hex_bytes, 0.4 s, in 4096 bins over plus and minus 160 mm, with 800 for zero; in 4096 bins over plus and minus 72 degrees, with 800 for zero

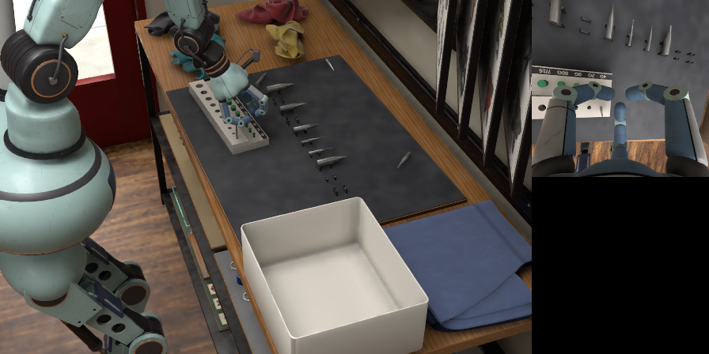R -62 1043 1552, 49 87 -1, 4 -3 -100, 17, tips 0 -17 133, 15 8 133, -15 8 133. Base. Camera 1151, -2 62 78, 100 3 0

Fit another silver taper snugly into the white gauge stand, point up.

9357DA9479266A4798DFC800800800800800800800800800800800800
